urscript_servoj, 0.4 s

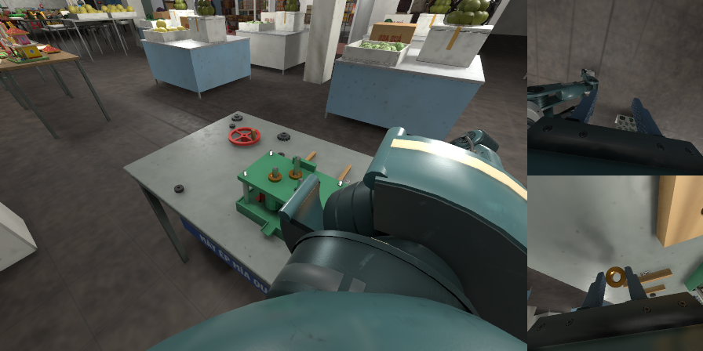R joints 127 143 -91 66 -94 86 -69, 11 -744 856, 54 -7 -84, 17 99 2, 34. L joints 90 88 -61 124 107 -115 -49, 299 380 1077, 0 1 -100, 100 2 0, 60. Torso joints 372. Base. Head -54 41. Camera 78 -69 1307, 44 -61 -66, -81 -58 0
servoj([2.2088, 2.5002, -1.5798, 1.1466, -1.6451, 1.5033, -1.1990]) # right
rq_move(175) # right
servoj([1.5737, 1.5313, -1.0590, 2.1635, 1.8695, -2.0032, -0.8552]) # left
rq_move(115) # left
set_torso([0.372])
set_base([0.000, 0.000, 0.0000])
set_head([-0.9488, 0.7194])

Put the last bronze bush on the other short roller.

servoj([2.0286, 2.5268, -1.4889, 1.6266, -1.7509, 1.6475, -0.3319]) # right
rq_move(182) # right
servoj([1.5726, 1.5319, -1.0595, 2.1636, 1.8687, -2.0015, -0.8561]) # left
set_base([0.000, 0.000, -0.0003])
set_head([-0.9478, 0.7194])
